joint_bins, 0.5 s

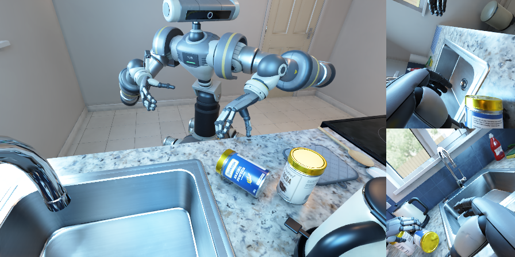R joints 66 16 -39 122 -133 60 -89, 573 125 1089, -17 95 -24, 98 16 -8, 81, tips 13 -20 99, 18 98 99, 3 99 100, -11 99 97, -24 96 80. L joints -16 87 52 120 86 -56 -28, 585 379 1043, 37 27 -89, -65 76 -4, 69, tips 13 2 105, 18 -80 105, 3 -80 105, -11 -80 103, -22 -78 90. Torso joints 171. Camera 1014 513 1343, -71 -44 -55, -54 84 2

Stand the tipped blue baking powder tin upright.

128 128 128 128 128 128 128 255 128 128 128 128 128 128 128 128 128 128 128 128 128 128 128 125 142 119 126 71 115 224 255 128 139 124 128 116 124 128 116 125 128 115 125 128 121 123 128
